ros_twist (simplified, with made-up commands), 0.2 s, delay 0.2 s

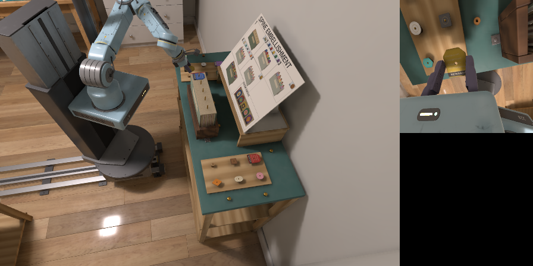R 409 250 891, 46 20 -86, 41 -91 0, 41. Base. Camera 708 -609 1670, -14 54 -83, 95 30 4

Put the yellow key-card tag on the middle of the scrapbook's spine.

twist: {linear: {x: 0.060, y: -0.124, z: 0.182}, angular: {x: 0.00, y: 0.00, z: 0.04}}
gripper: {position: 0.035}
cmd_vel: {linear: {x: 0.000, y: 0.000}, angular: {z: 0.00}}
